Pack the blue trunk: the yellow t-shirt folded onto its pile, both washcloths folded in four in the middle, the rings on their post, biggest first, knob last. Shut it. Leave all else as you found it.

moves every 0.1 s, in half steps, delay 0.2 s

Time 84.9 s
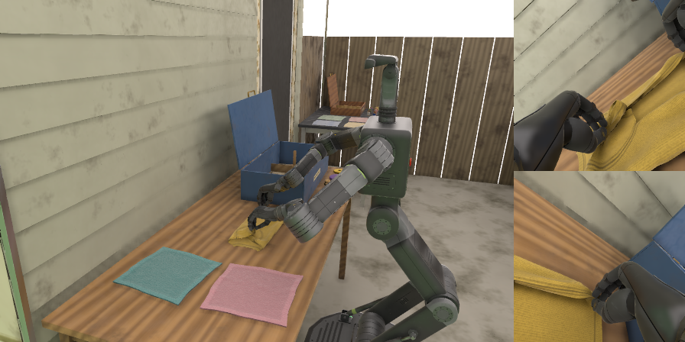C518 R509690691480597513418476552000t516543623i521557625m504556624r488552622l472554609e588623729 L500686627459588522578547458000t515457622i522444625m504445624r488447622l472446610e536635529

R516502495t500503499i500495499m500498500 L514506495500500498500t501498500i499504499m500499501
Lt501499500i499503499e494492500
Rt500501499i500498499m501500500r500502500l500502500 L502498500498500496500t500501501i500502500m500498501r500498500l500498500
R500500500500500498500t500496501i500501500m500502501r500505500l500505500 L500496500496500496500t500505501i500499500m500497500r500495500l500495500
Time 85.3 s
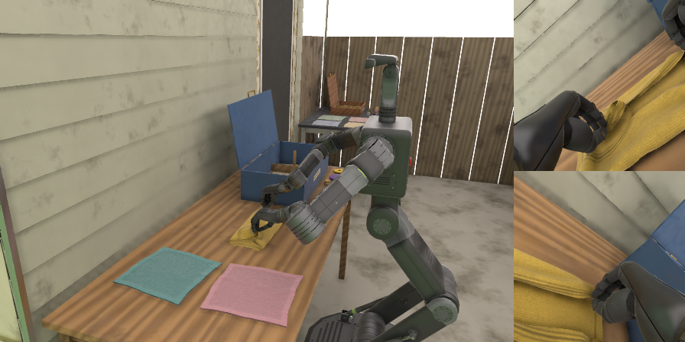C518 R513690690480597513418476552000t516542623i521557625m504556624r488552622l472554609e589624730 L503688625459589522578546458000t515457622i521444625m504445624r488447622l472446610e537635528

R502498500t499491501i500505500m500506500r500509500l500508500 L500496500496500494500t500511502i500494501m500494501r500491500l499491500
R502498500498500498500i500504500m500504500r500507500 L500496500t500507501i500496500m500498500r500494500l500494500
R502498500t500491501i500506500m500506500r500508500l500508500 L500496500498500496500t500510501i500492500m500494500r500492500l500492500
R502498500t500497500i500502500m500502500r500503500l500503500 L502496500498500496500t500503500i500498500m500499500r500498500l501498500
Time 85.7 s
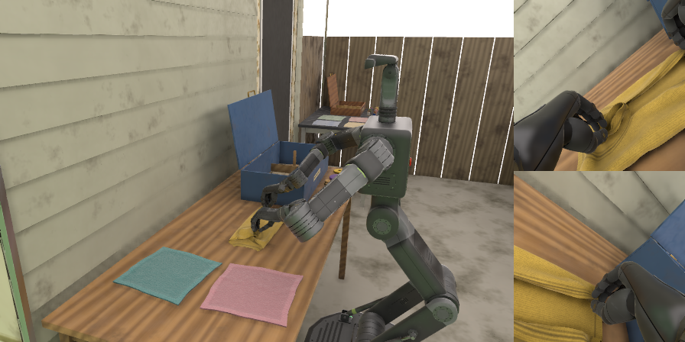C518 R513690690480597513418476552004t515539624i521557625m504557625r488556621l472558609e589623730 L503687625462590520579543457004t515461624i521443625m504441625r488443622l472441610e535634528

R502498498500500498500t500495500i500505500m500506500r500506500l500506500 L500496500496500496500t500507500i500493500m500493500r500493500l500493500
Rt500498500i500502500m500503500r500502500l500502500 L500498500496500496500t500502500i500498500m500498500r500498500l500498500
R502498500t500494500i500506500m500506500r500505500l500506500 L500498500498500496500t500507500i500493500m500493500r500493500l500493500
R502500500498500498500 L502496500498500496500m500495500r500495500
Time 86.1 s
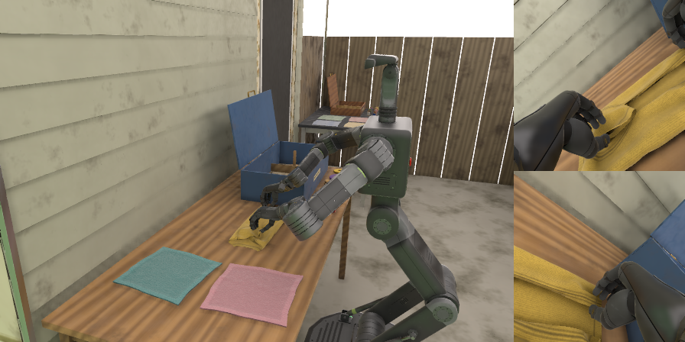C518 R514689690481598512418478552016t515531624i521562625m504562625r488563622l472565609e589623730 L503686625464591519580541457017t515469624i521437625m504437625r487437622l473435610e535632528

R502500500r500503500 L502498500t500505500
hold
hold
hold
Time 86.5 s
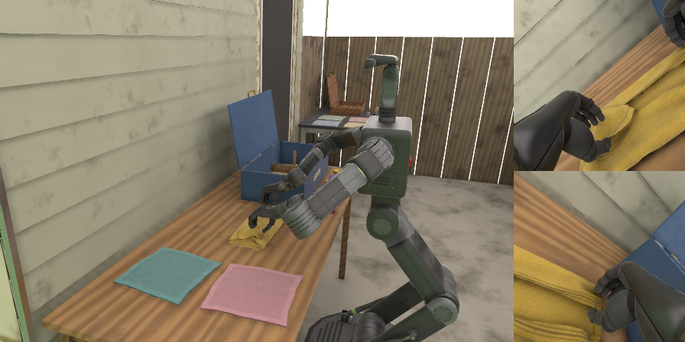C518 R514689689483598511417479553027t515526624i521568625m504568625r488568622l472571609e589623731 L504685625467593518581538456030t515476624i521430625m504430625r487430622l472428610e534632529

hold
R502496500500498500500 L500492504498504496500
R504490498498496498500t500499500r500501500 L500482506496508494500
R506482498496496494500 L497468512495512490500
R510476497495494492500i500501500m500501500l500501500 L497462516491516487500t500499500i500501500r500502500l500501500
R512474497495492490500 L497458524489520483500m500501500r500501500
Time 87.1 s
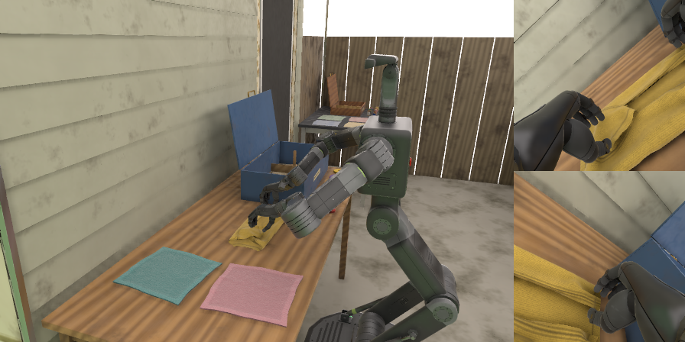C518 R514688689483598511417480552028t515525624i521568625m504568625r487569622l472571609e590622731 L504684626469593517581536454032t515477624i521430625m504430625r487429622l472428610e533630529

R514476495493490488500 L498460530487522483500
R514482497495492490500 L496470534489526485500
R516486495496492494500 L496480538491530491500
R516488495498492496500 L493488542492532494500l500499500
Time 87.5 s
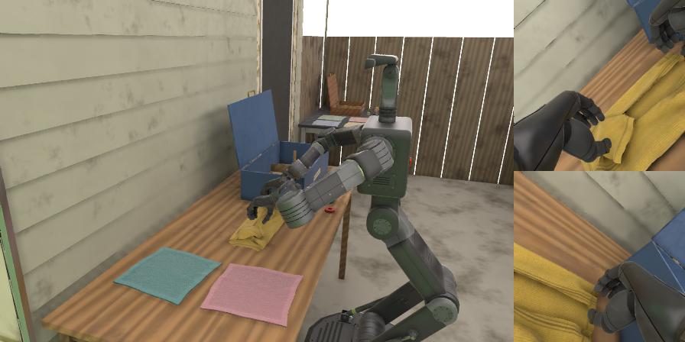C518 R516683689489599506413487548030t515525624i521569625m504569625r487570622l472572609e591618734 L503676630481597514578524442030t515476624i521431625m504431625r487430622l472429610e528622530

R518488495498492496500e505484510 L491488546492534496500e472464534
R518490495498494496500 L489490549492534496500
R518494495498494496500 L489492551492534496500
R518492495498494496500 L489492555492532496500
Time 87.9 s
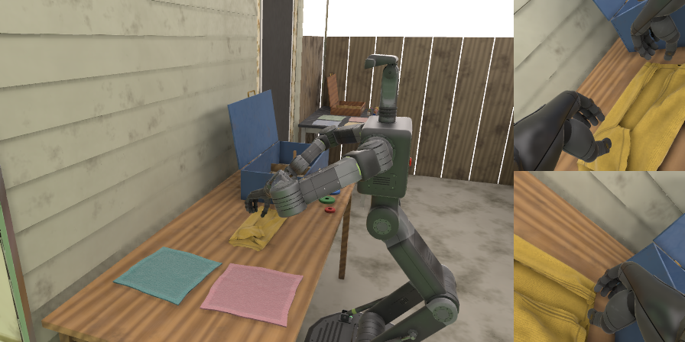C518 R520680688493600504410492544030t515525624i521569625m504569625r487570622l472572609e593616736 L502673638488599511565516425030t515476624i521431625m504431625r487430622l472428610e523616536

R520494495498492496500 L488492557494532498500
R520494495498492496500 L490494560494532496500
R520496497498494496500 L490494560492532496500
R520496495498494496500 L494496560492532496500
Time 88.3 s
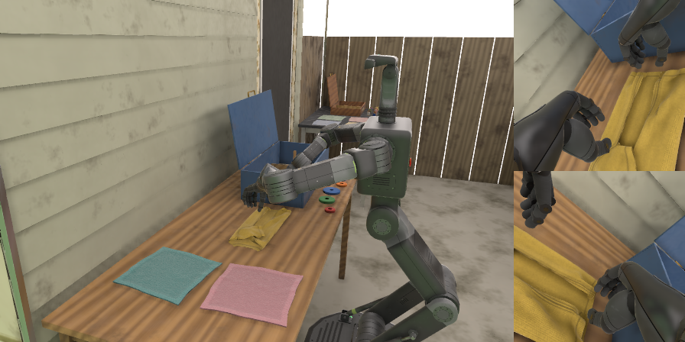C518 R523679686495600502408495540030t515525624i521569625m504569625r487570622l472572609e594614738 L500671649493599508546510412030t515476624i521431625m504431625r487430622l472428610e518609546

R520498495498492496500 L496496560492534498500e490476571
R520498495498492496500 L502498558492534498500e494484572
R520498495498492496500 L506496560494532498500e498494572
R520502497 L513502557496530496500e502508566
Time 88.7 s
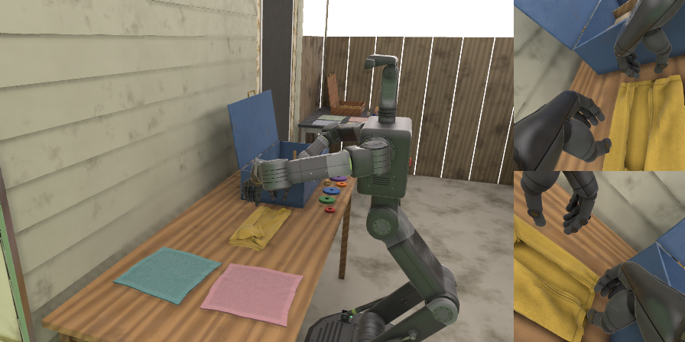C518 R527678686498600501406498535030t515525624i521569625m504569625r487570622l472572609e597613739 L499671660498600503526504404030t515476624i521431625m504431625r487430622l472428610e515605560

R520502495500496498500 L517504557498528498500
R522504495500496500500 L521512557498526500500
R522506497500494500500 L522520559500524500500
R522510499 L522526561500522500500
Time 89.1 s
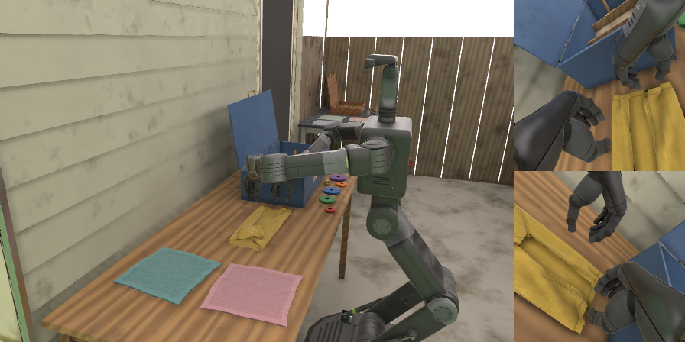C518 R531678685500600500405500532030t515525624i521569625m504569625r487570622l472572609e599612741 L501670672500600500506500400030t515476624i521431625m504431625r487430622l472428610e515605573

R522512499500496500500 L524530562500522500500
R522514497500496500500 L522532559500522502500
R518512499500496500500 L519530551500518502500
R514510499 L516524539502514500500
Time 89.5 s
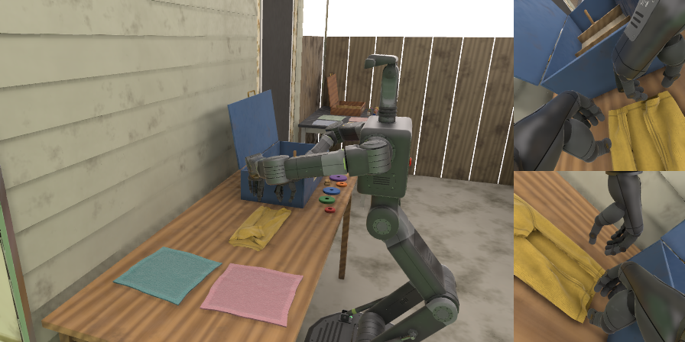C518 R535679685500600500404500529030t515525624i521569625m504569625r487570622l472572609e602613742 L505675684500600500490500401030t515476624i521431625m504431625r487430622l472428610e519611587

R510508499 L512516529502510500500
L507510514
hold
hold
